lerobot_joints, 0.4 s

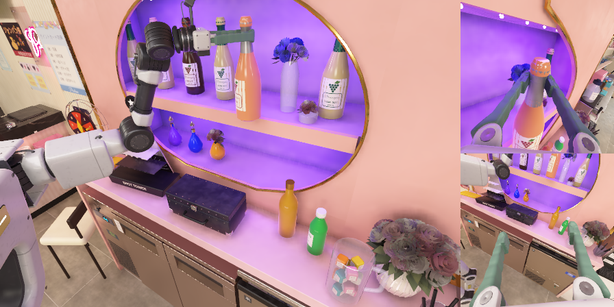R joints 21 69 32 123 -59 38 -119, 423 -330 413, 40 89 -21, 87 -31 38, 124. L joints 101 15 -12 75 -38 -71 -132, 794 318 720, 100 5 -4, 5 -100 -1, 30. Torso joints 572. Camera 583 -468 843, 14 83 -55, 98 -21 -7
{"right_j1.pos": 20.9, "right_j2.pos": 68.5, "right_j3.pos": 32.3, "right_j4.pos": 123.2, "right_j5.pos": -59.4, "right_j6.pos": 37.7, "right_j7.pos": -119.5, "right_grip.pos": 100, "left_j1.pos": 101.2, "left_j2.pos": 14.9, "left_j3.pos": -11.7, "left_j4.pos": 75.5, "left_j5.pos": -38.0, "left_j6.pos": -70.6, "left_j7.pos": -132.3, "left_grip.pos": 24, "t1.pos": 572.2}

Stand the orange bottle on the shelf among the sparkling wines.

{"right_j1.pos": 20.6, "right_j2.pos": 68.3, "right_j3.pos": 33.0, "right_j4.pos": 123.4, "right_j5.pos": -59.8, "right_j6.pos": 37.8, "right_j7.pos": -119.5, "right_grip.pos": 100, "left_j1.pos": 104.1, "left_j2.pos": 20.9, "left_j3.pos": -23.4, "left_j4.pos": 72.4, "left_j5.pos": -27.8, "left_j6.pos": -70.8, "left_j7.pos": -130.8, "left_grip.pos": 1, "t1.pos": 572.6}
